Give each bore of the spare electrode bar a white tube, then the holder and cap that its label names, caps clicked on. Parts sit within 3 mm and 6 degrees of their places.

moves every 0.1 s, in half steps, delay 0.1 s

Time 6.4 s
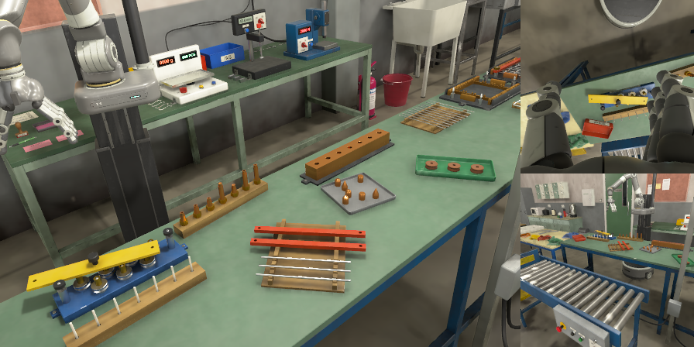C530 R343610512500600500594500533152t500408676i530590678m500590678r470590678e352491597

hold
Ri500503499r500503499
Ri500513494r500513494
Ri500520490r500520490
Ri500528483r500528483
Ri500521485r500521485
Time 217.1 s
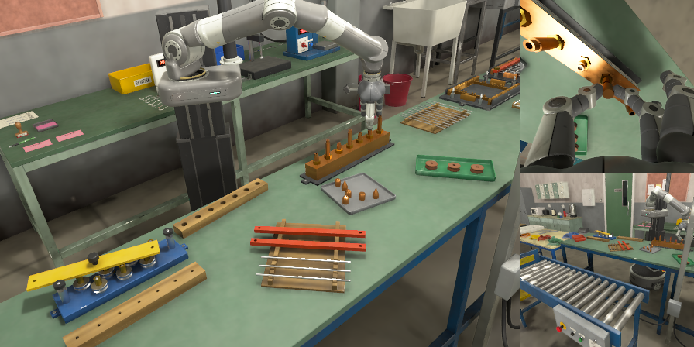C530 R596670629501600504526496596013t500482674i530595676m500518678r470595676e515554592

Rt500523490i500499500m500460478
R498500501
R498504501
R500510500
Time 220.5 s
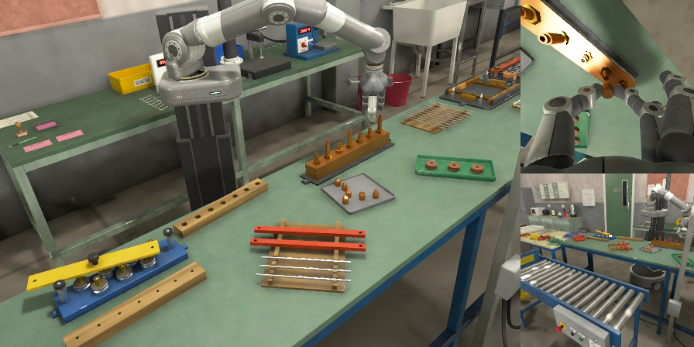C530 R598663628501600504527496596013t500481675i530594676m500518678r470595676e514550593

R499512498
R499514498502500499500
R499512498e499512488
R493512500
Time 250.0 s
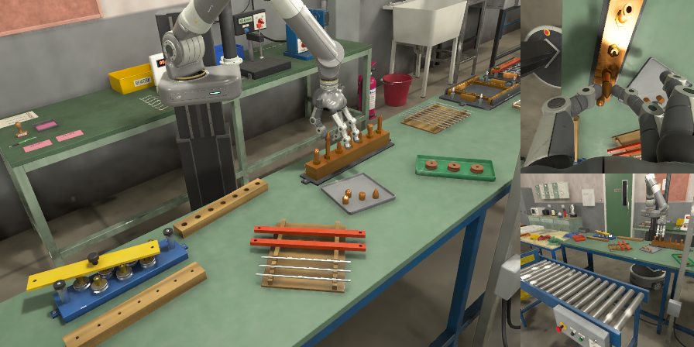C530 R551662593499600500576501435013t500480675i530594676m500517677r470595676e488519584

R500488500
R500488500
R498494501
R498500501
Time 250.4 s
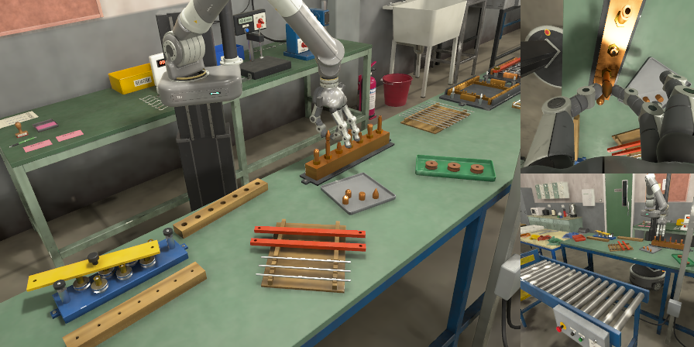C530 R551660593498600500576501435013t500480675i530594676m500517677r470595676e487518584

R501504502
R500512500
R500516500
R500510500
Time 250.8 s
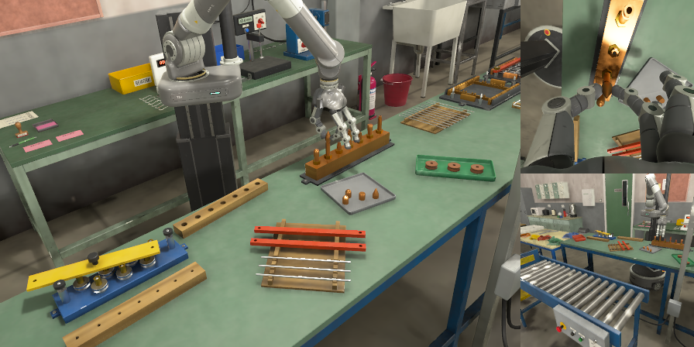C530 R552662593498600500576501435013t500480675i530594676m500517677r470595676e488519584

hold
R500510500
hold
R500506500
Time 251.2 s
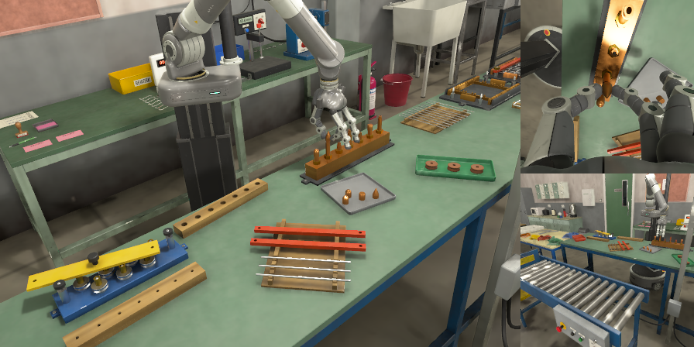C530 R552662593498600500576501435013t500480675i530594676m500517677r470595676e488519584

R499492498
R499476498
R497462500
R496460501
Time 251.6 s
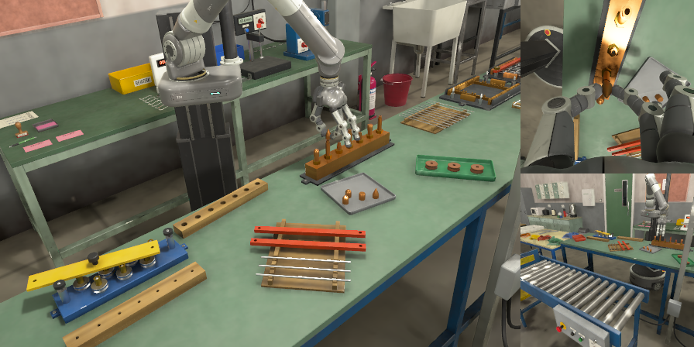C530 R552659593499600500576501435013t500480675i530594676m500517677r470595676e486517585

R498478501
hold
R502500499
hold
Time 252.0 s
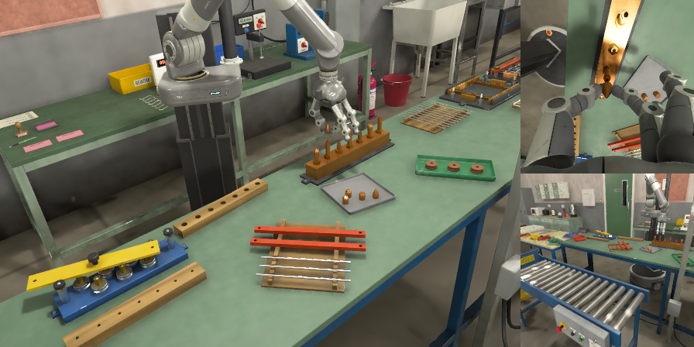C530 R551655593499600500576501435013t500480675i530594676m500517677r470595676e484515586

R498500501
R500514500
R500528500
R500530500
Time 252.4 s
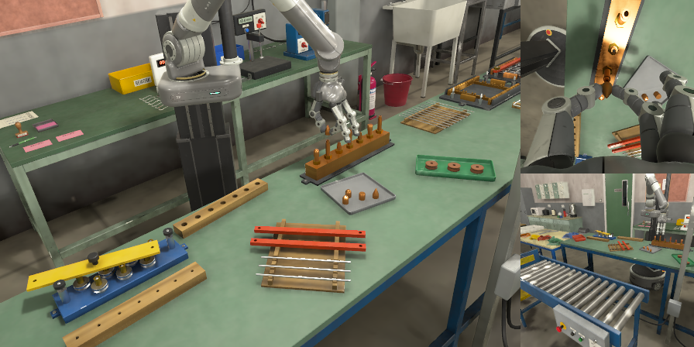C530 R551657593498600500576502435013t500480675i530594676m500517677r470595676e484515585

R500526500e514518489
R498522501
R499518498
R500510500
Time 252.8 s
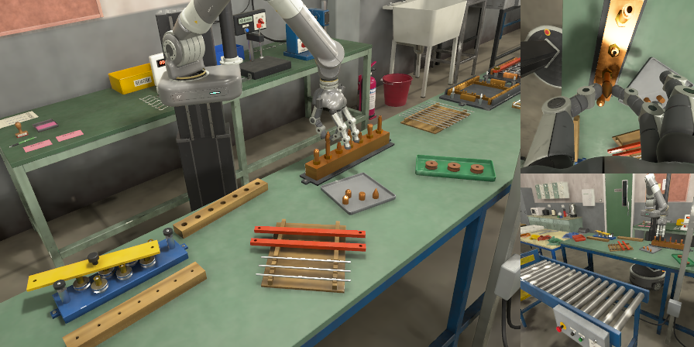C530 R551662593498600500576502435013t500480675i530594676m500517677r470595676e488519584

hold
hold
R500498500
R500490500
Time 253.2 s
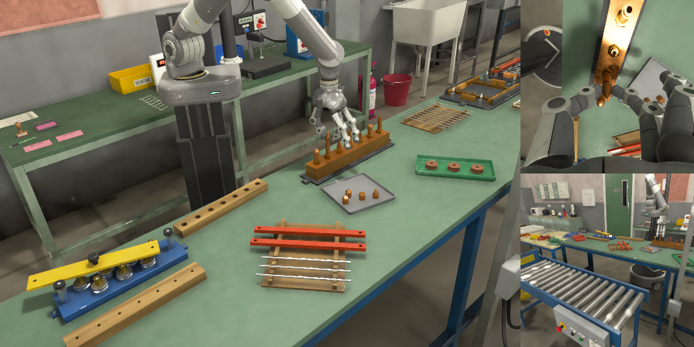C530 R551662593498600500576502435013t500480675i530594676m500517677r470595676e488519583

R500490500
hold
R500498500
R500504500
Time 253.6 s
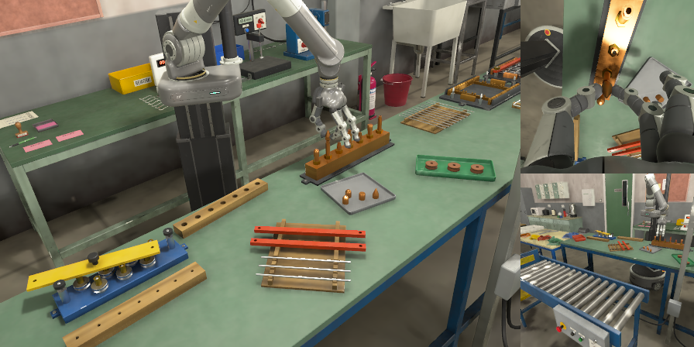C530 R551661593498600500576501435013t500480675i530594676m500517677r470595676e487518584

R500512500
R500516500
R500510500
hold
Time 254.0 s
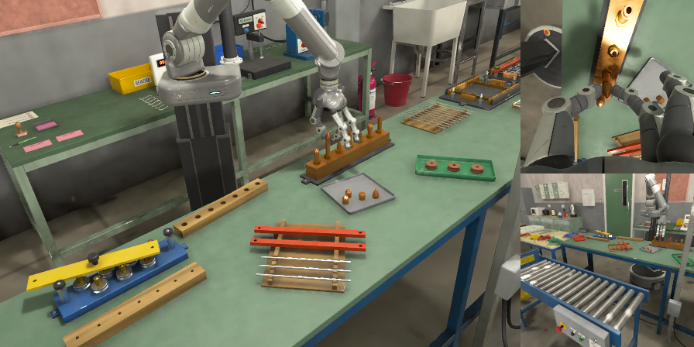C530 R552662593498600500576501435013t500480675i530594676m500517677r470595676e488519584

hold
R500498500
R500490500
R498490501
hold
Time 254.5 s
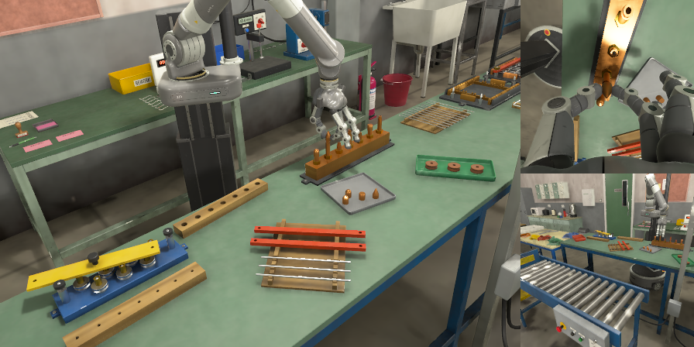C530 R552661593498600500576502435013t500480675i530594676m500517677r470595676e487519584

R498498501
R500504500
R500512500
R500516500
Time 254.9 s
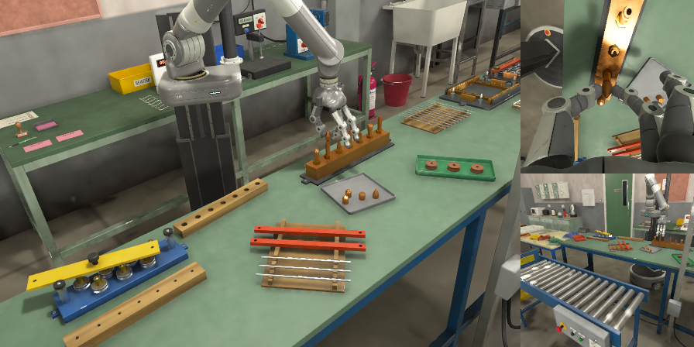C530 R551661593498600500576501435013t500480675i530594676m500517677r470595676e487518584

R500510500
hold
R500510500501500502500
hold
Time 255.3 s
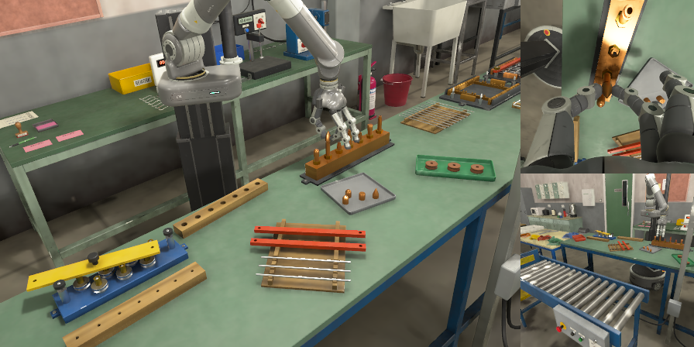C530 R551662593498600500576501435013t500480675i530594676m500517677r470595676e488519584

hold
R499492498
R499474498
R499464498
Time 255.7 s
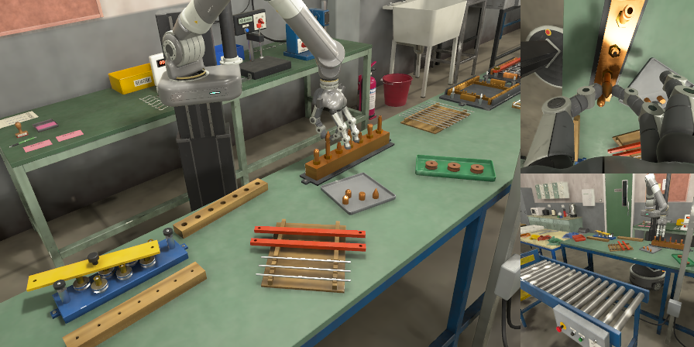C530 R551662593498600501576502435013t500480675i530594676m500517677r470595676e488519584

R497462500
R498476501
hold
hold
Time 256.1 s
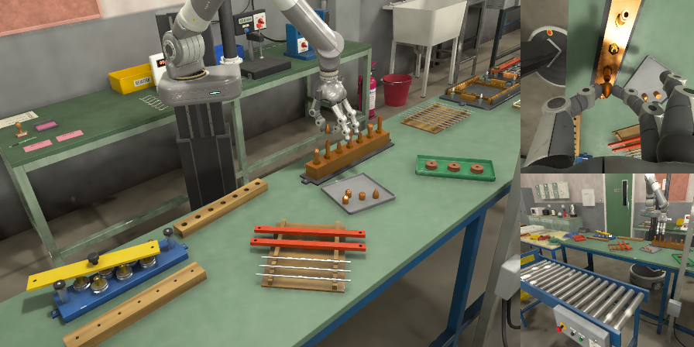C530 R551655593498600501576502435013t500480675i530594676m500517677r470595676e484515585

hold
hold
R499514498
R499528498
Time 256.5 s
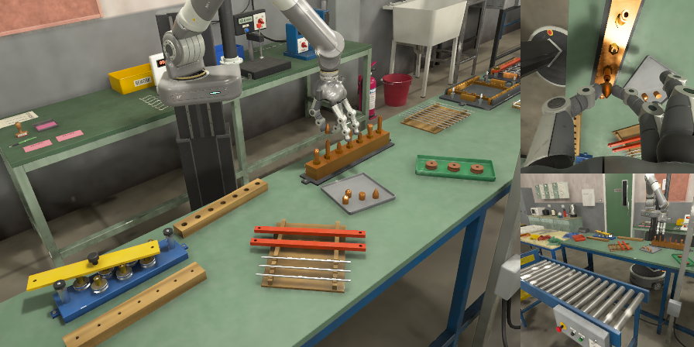C530 R551655593498600501576502435013t500480675i530594676m500517677r470595676e484515585

R500532500
R498528501
R498522501
R500516500
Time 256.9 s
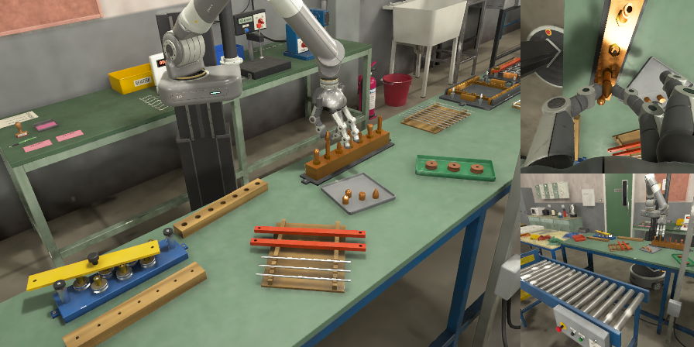C530 R551662593498600501576502435013t500480675i530594676m500517677r470595676e487518584

R500512500
hold
hold
R500500500
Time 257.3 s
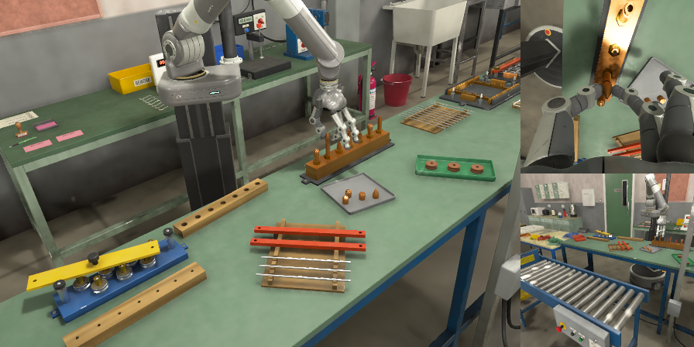C530 R551662593498600501576502435013t500480675i530594676m500517677r470595676e488519584

R500490500
R500490500
hold
R500500500
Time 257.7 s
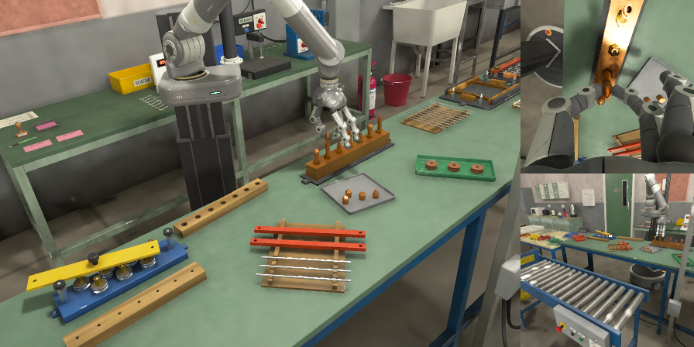C530 R551661593498600501576502435013t500480675i530594676m500517677r470595676e487518584

R503504500
R500510500
R498516501
R498512501
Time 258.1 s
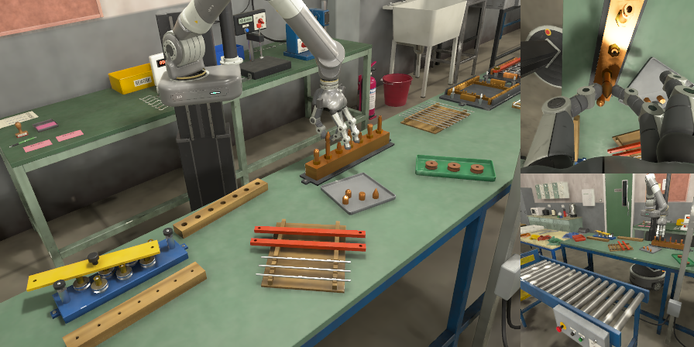C530 R551662593498600501576502435013t500480675i530594676m500517677r470595676e488519584

hold
hold
R499500498
R499490498
R500490500
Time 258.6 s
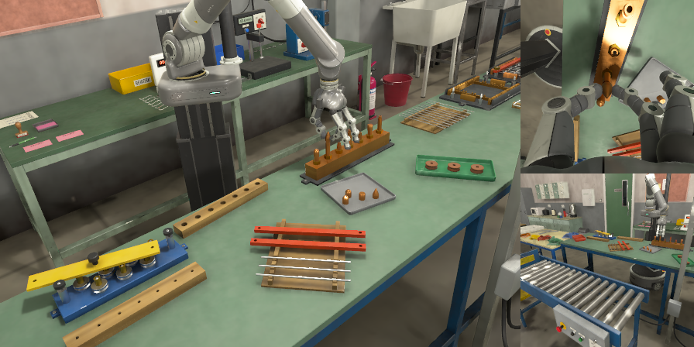C530 R551662593498600501576502435013t500480675i530594676m500517677r470595676e488519584

R501494502
hold
R502504499
R499512498
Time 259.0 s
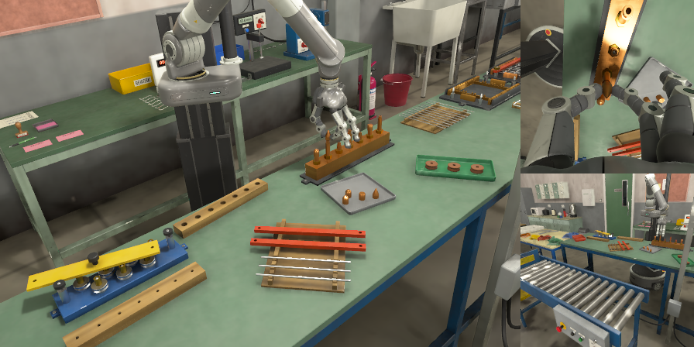C530 R552661593498600501576502435013t500480675i530594676m500517677r470595676e487518584

R498516501
R500512500
hold
hold
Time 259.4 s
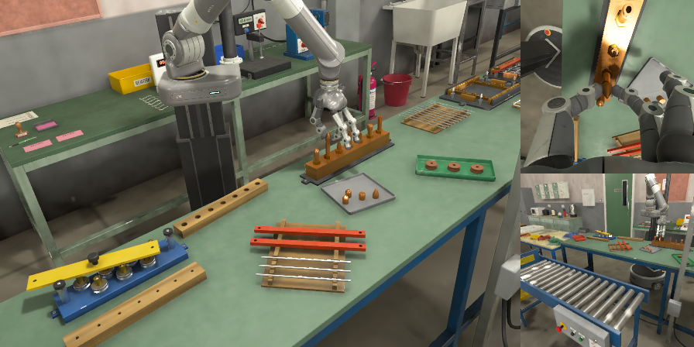C530 R552662593498600501576502435013t500480675i530594676m500517677r470595676e488519584

R498494501
R498476501e483486500
R498464501e478480501
R496462501e479480505
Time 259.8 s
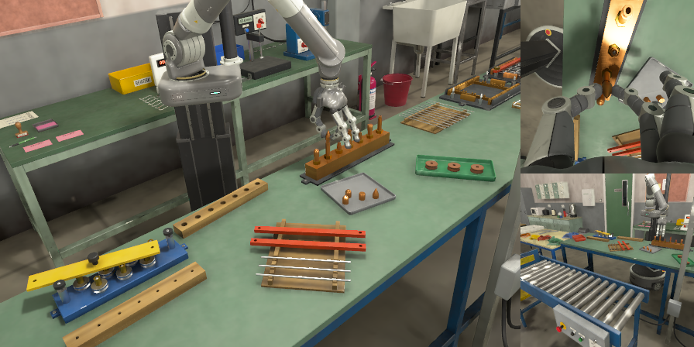C530 R552661593498600501576502435013t500480675i530594676m500517677r470595676e487518584

R498476501e488488504
Re496496501
hold
hold
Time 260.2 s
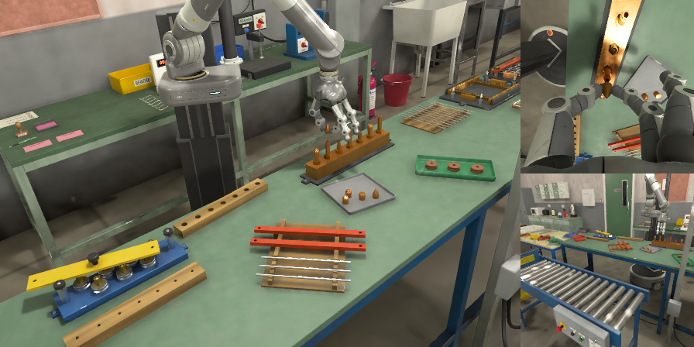C530 R551655593498600501576502435013t500480675i530594676m500517677r470595676e484515585

R498514501497500500500
R501528502
R501532502
R501526502
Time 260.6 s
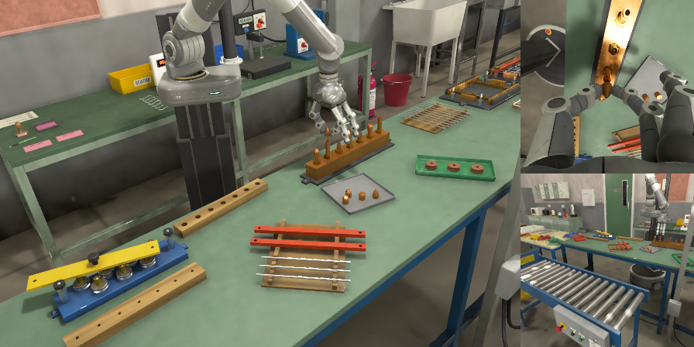C530 R551658593498600500576501435013t500480675i530594676m500517677r470595676e486517585

R498522501
R499518498
hold
hold
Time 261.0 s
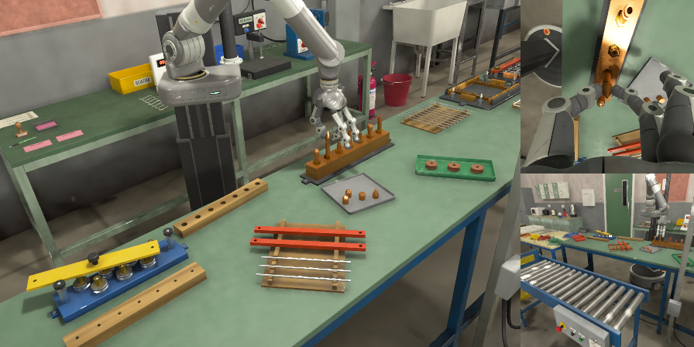C530 R551662593498600500576501435013t500480675i530594676m500517677r470595676e488519585

R500500500
R500490500
R500490500
R500494500
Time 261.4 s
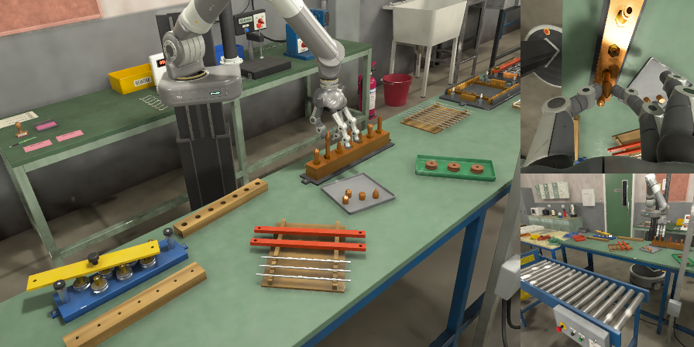C530 R551662593498600500576501435013t500480675i530594676m500517677r470595676e488519585

R500500500
R500504500
R500510500
R500516500
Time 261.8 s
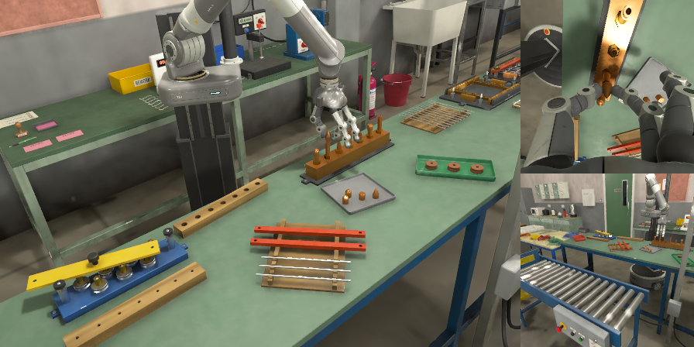C530 R552661593498600500576501435013t500480675i530594676m500517677r470595676e488518585

R500512500
hold
hold
R500500500
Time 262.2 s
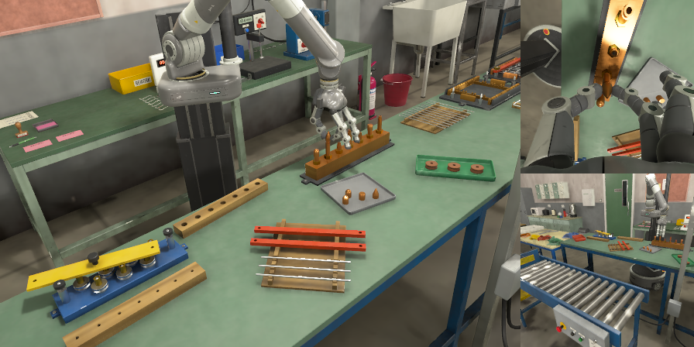C530 R552662593498600500576501435013t500480675i530594676m500517677r470595676e488519585

R500490500
R497490500
R494494502
R496500501
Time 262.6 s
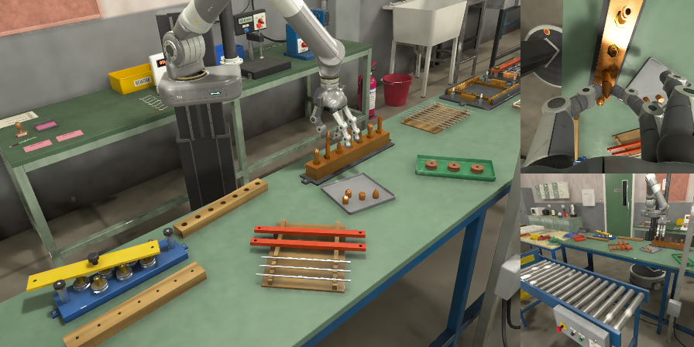C530 R552661593498600500576501435013t500480675i530594676m500517677r470595676e487518585

R500504500
R500512500
R498516501
R498510501
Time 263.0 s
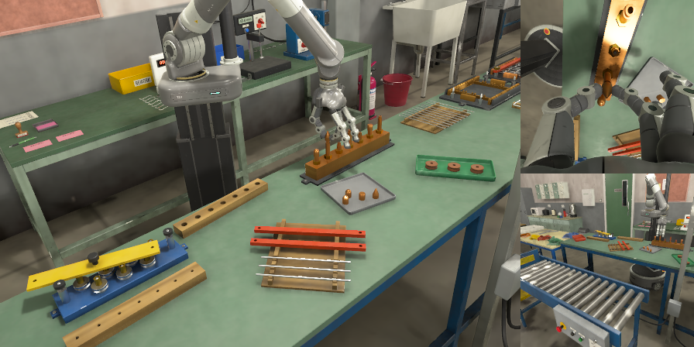C530 R551662593498600500576501435013t500480675i530594676m500517677r470595676e488519585

hold
hold
Rt500519492m500471486
R500500500t500507498m500489497
Rt500499500m500501500
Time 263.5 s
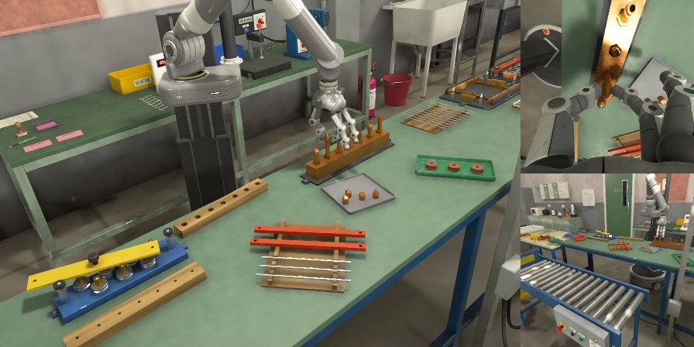C530 R551664593498600500576501435013t500480675i530594676m500517677r470595676e489519585

Rt500498500m500502500
Rt500498499
Rm500500499
hold
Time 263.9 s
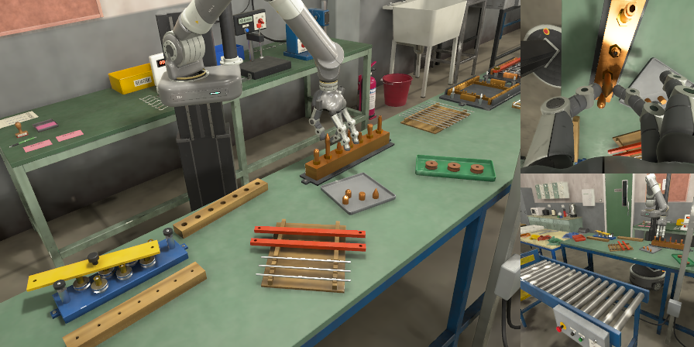C530 R551664593498600500576501435019t500478675i530594676m500520678r470595676e489519585

hold
Rt500501500
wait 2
R497494500500500497500
R499490498t500501501i500530481m500497500r500530481
R500488497500500497500t500502501m500496500
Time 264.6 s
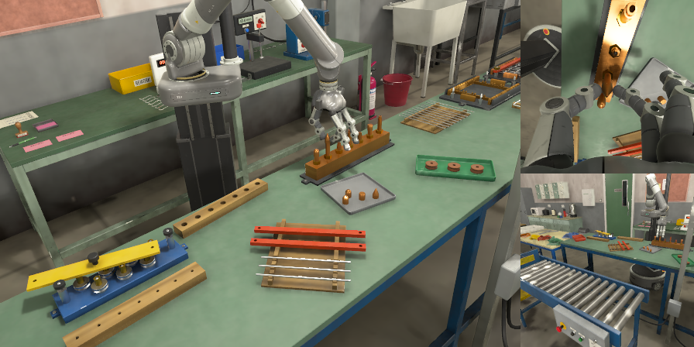C530 R551663593499600500576501435018t500478675i530594676m500520678r470595676e488519585

R503490498t500502501
R502496499t500504501i500508493m500496501
Rt500504500m500496500
R500502500t500505500m500496500
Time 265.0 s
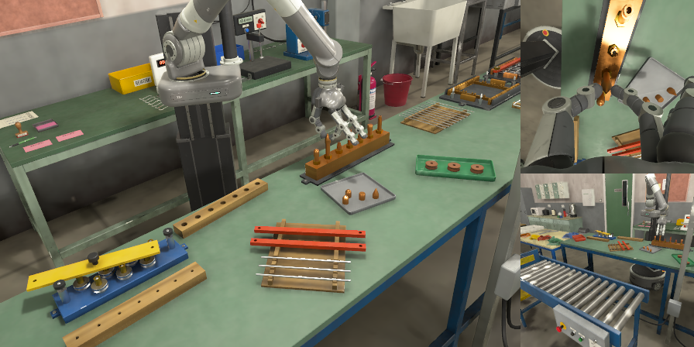C530 R551661593500600500576500435012t500480676i530623658m500516678r470624658e487518585

Rt500504498m500493497
R500504500t500513494i500495505m500479490r500497503
R500506500t500522489i500493506m500466481r500493506
R500512500t500525487i500493506m500463478r500492506
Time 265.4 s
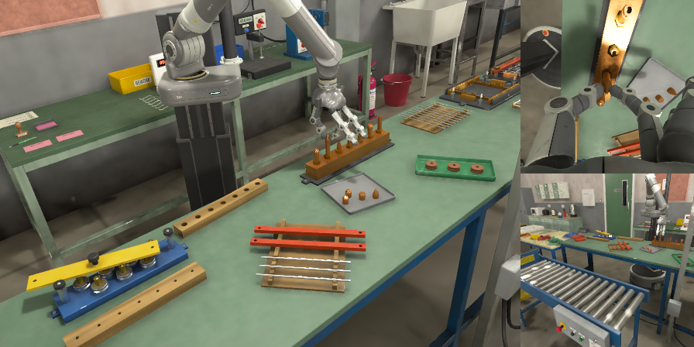C530 R551662593500600500576500435008t500482675i530624657m500514678r470624658e487518585

R499518498t500524488i500490508r500492506
R499526498i500494505r500492506
R500532500i500495503r500492505
R500532500m500464480r500492505
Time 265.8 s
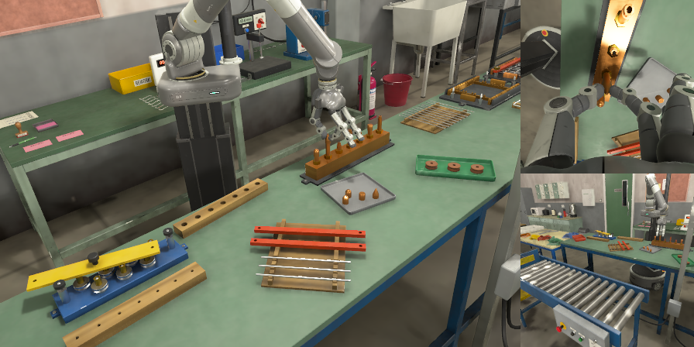C530 R551662593501600500576499435006t500484674i530611668m500513676r470613666e488518585

R499532498i500497502r500492505
Ri500494504r500492505
Rr500492505
R499530498i500497501r500493503
